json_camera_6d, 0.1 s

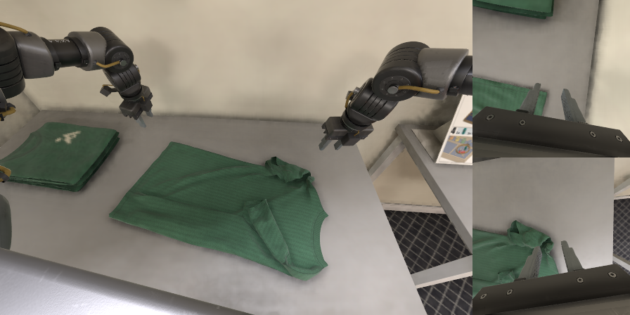R 292 -37 640, -6 44 90, 100 -2 8, 39. L -336 -143 766, -7 44 90, 30 -85 44, 42. Base. Head 12 50. Camera 633, 0 -64 -77
{"right": {"position": [0.292, -0.037, 0.640], "rotation": [-0.056, -0.899, 0.435, 0.997, -0.023, 0.079], "gripper": 0.039}, "left": {"position": [-0.336, -0.143, 0.766], "rotation": [-0.950, -0.305, 0.071, 0.305, -0.845, 0.439], "gripper": 0.042}, "base": [0.000, 0.000, 0.000], "head": [0.209, 0.873]}

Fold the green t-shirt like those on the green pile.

{"right": {"position": [0.270, -0.021, 0.652], "rotation": [0.069, -0.882, 0.467, 0.997, 0.076, -0.004], "gripper": 0.039}, "left": {"position": [-0.320, -0.133, 0.778], "rotation": [-0.947, -0.315, 0.061, 0.305, -0.823, 0.480], "gripper": 0.042}, "base": [0.000, 0.000, 0.000], "head": [0.209, 0.872]}
